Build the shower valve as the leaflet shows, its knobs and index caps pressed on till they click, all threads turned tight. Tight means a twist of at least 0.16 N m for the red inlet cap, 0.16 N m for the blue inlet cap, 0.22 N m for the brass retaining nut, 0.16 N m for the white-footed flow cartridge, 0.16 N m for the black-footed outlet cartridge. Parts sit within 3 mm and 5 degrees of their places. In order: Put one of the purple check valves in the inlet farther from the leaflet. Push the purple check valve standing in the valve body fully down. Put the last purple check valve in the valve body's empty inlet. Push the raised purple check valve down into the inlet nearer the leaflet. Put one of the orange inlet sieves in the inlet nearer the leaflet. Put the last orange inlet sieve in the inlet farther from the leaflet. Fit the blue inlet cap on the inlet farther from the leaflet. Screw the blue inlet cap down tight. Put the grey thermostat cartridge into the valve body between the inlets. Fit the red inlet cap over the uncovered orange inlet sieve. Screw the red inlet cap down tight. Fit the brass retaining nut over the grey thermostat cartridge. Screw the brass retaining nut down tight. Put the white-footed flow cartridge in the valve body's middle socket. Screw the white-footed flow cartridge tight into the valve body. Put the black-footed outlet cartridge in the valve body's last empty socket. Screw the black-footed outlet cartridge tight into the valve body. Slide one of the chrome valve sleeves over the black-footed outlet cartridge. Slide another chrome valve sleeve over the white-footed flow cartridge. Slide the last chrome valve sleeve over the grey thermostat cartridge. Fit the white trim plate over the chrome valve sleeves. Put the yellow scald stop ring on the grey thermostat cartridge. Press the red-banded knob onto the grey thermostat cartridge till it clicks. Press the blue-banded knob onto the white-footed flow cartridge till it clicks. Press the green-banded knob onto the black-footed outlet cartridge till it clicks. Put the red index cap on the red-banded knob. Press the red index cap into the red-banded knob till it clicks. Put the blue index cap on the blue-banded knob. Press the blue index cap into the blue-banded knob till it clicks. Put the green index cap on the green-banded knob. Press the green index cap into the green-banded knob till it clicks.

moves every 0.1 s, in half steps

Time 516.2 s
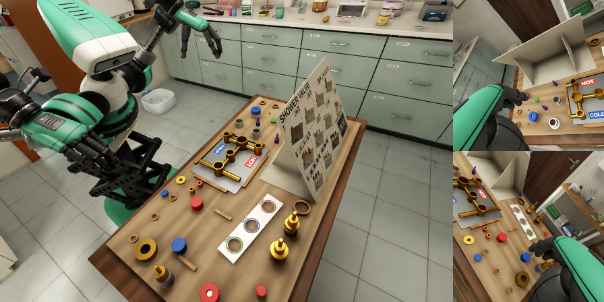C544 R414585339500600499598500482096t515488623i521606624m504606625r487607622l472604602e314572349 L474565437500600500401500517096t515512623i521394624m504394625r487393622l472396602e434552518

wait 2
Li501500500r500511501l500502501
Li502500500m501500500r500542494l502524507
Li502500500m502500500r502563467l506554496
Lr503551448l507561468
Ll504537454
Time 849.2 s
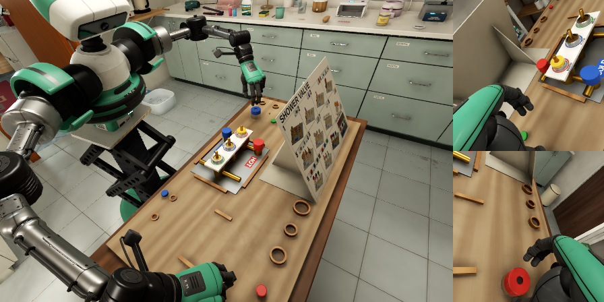C544 R478635282499600499591501541056t515511625i524582626m506583626r490540566l478539559e390572314 L516615446500600500458500591055t515488625i524418625m506418626r490459566l479461559e461571538

R501536497
R500526500
R498512501
hold
hold
hold
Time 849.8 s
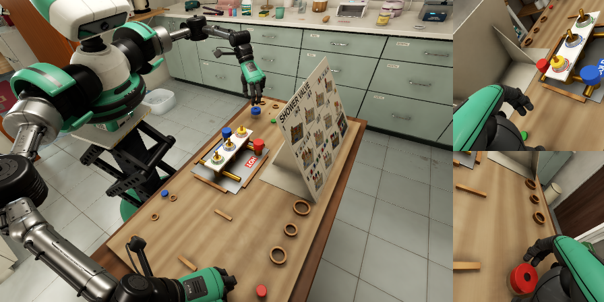C544 R478640281499600499591501541056t515511625i524582626m506583626r490540566l478539559e391575314 L516615446500600500458500591055t515488625i524418625m506418626r490459566l479461559e461571538

Rt500502500i500497500m501497500
Rt500504500i500495500m501495500
Rt500504500m500495500
Rt500504500i500495500m500494500
Rt500504500i500494500m500494500
Rt500504500m500494500
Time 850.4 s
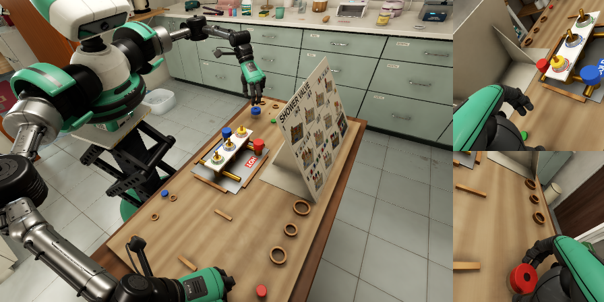C544 R478640281499600499591501541044t515516625i524575626m506575626r490540566l478539559e391575314 L516615446500600500458500591055t515488625i524418625m506418626r490459566l479461559e461571538

Rt500505500i500494500m500494500
Rt500505500i500494500m500499500
Rt500501499i499499499m500498499
Rt500511498i499496499m500494498r500500499l501500499
Rt501521495i498491497m499489496r500500497l501500497
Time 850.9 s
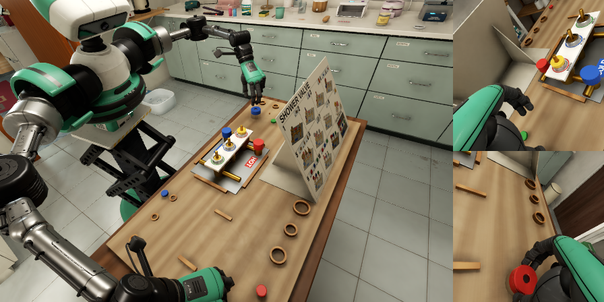C544 R478640281499600499591501541039t515518624i524571625m506572625r490540565l479539559e391575314 L516615446500600500458500591055t515488625i524418625m506418626r490459566l479461559e461571538

Rt502528493i499487497m499487496
R501496502r500500497
R502482512500498500500m500487496r500500497l500500498
R506466529500494500500i498487497l500500498
R511458560r500500497l501501498e474474493
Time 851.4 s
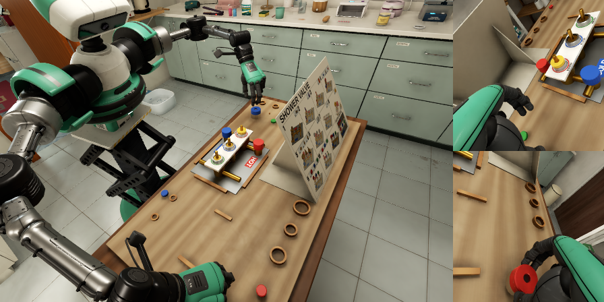C544 R479637284499600499591501542036t515520624i524570625m506571625r491540561l479539555e389574314 L516615446500600500458500591055t515488625i524418625m506418626r490459566l479461559e461571538

R516458587l501501498e469470492
R520462603r499501497l500501498e472474494
R522466611500502500500e482480496
R524466616l500500498e488478499
R523468617
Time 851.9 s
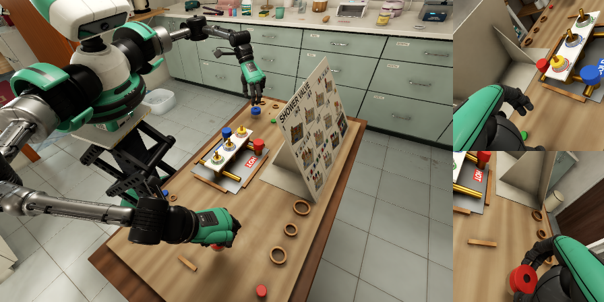C544 R485627311499600499591501542036t515519624i524570625m506571625r490541557l479541552e383567313 L516615446500600500458500591055t515488625i524418625m506418626r490459566l479461559e461571538

R523466617r500501499l500501499
R522468615
R522468615
R522468615r500501499e533472512
R523468614e541464517
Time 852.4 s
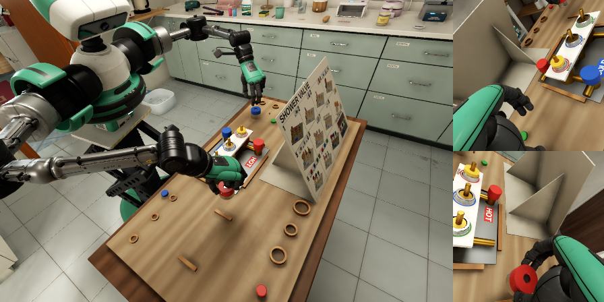C544 R491618342500600499591501542036t515519624i524570625m506571625r490542556l478542551e389561314 L516615446500600500458500591055t515488625i524418625m506418626r490459566l479461559e461571538

R523468614500502500500
R523468617
R522468615
R522466615e557466536 Le502500499
R522468615e560460546
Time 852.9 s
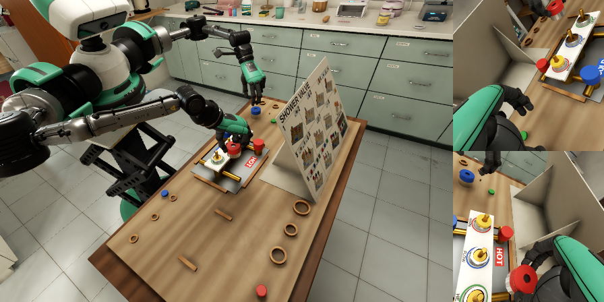C544 R498610373500600499591500542036t515519624i524570625m506571625r490543556l478542551e403553322 L516615446500600500458500591055t515488625i524418625m506418626r490459566l479461559e461571538

R522470615
R523472614502502499500
R521488606
R518506590e550486553
R511522560
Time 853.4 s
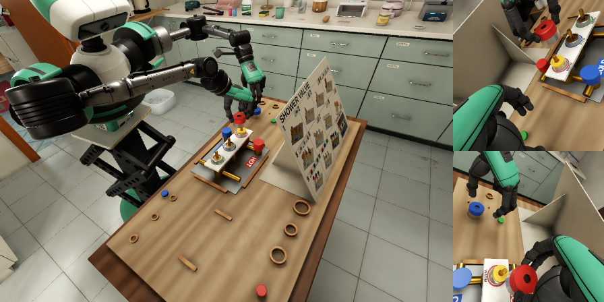C544 R503605399500600500591500541036t515519624i524570625m506571625r490543556l478542551e419546336 L516615446500600500458500591055t515488625i524418625m506418626r490459566l479461559e461571538

R505528531
R501522511
hold
hold
hold
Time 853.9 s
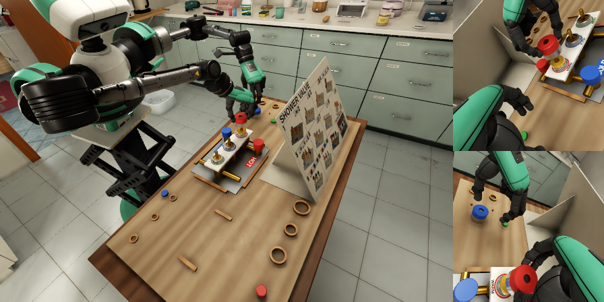C544 R505610405500600500591500541036t515519624i524570625m506571625r490543556l478542551e421547339 L516615446500600500458500591055t515488625i524418625m506418626r490459566l479461559e461571538

R501502502t504532491i498484496m500485495
R502506504t506546480i497477492m499477490
R502512504t506549478i497475491m499476489
R501518502t506550476i496473490m500474488
R500526500t506549477
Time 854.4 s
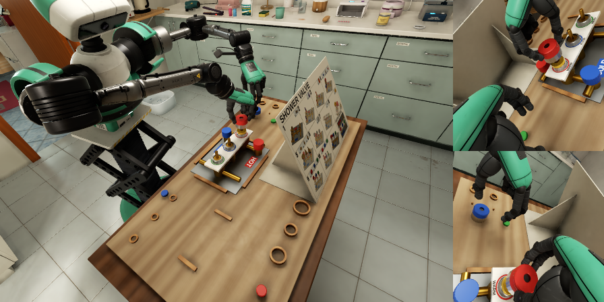C544 R505613406500600500591500541035t515521624i524570625m506570625r490543556l478542551e422548339 L516615446500600500458500591055t515488625i524418625m506418626r490459566l479461559e461571538

R499530498
R497532499
R497526499t507551476i497474491m496474489
R494532497e503504501
R494540497
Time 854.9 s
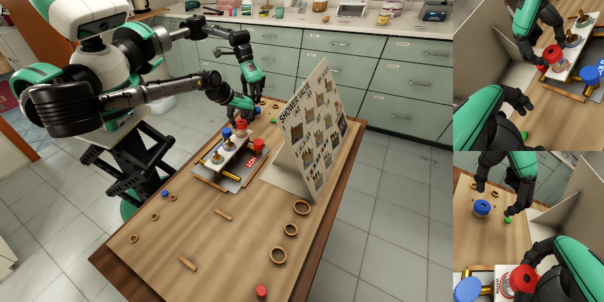C544 R505617406501600500591498541035t515520624i526569625m509570625r490543556l478542551e423550339 L515615446500600500458500591055t515488625i524418625m506418626r490459566l479461559e461571538

R495540496
hold
R496524497
R497512499497500504500
R498508501
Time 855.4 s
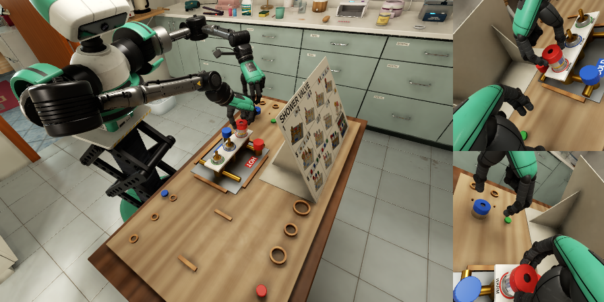C544 R505617406501600500591499541035t515520624i526569625m509570625r490543556l478542551e423550339 L516615446500600500458500591055t515488625i524418625m506418626r490459566l479461559e461571538

R498506501
hold
hold
hold
R500500500500500500500
hold
hold
hold
R500500500500500500500
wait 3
